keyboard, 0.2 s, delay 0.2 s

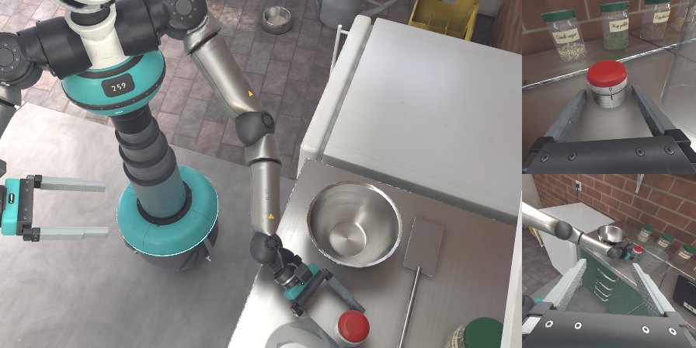R -269 691 341, 89 43 18, 24 -11 -96, 80. L 169 982 219, 71 35 -61, -65 1 -76, 80. Camera 1869, 0 86 51, 100 0 0

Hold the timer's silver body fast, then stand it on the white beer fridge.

L> d4 s2
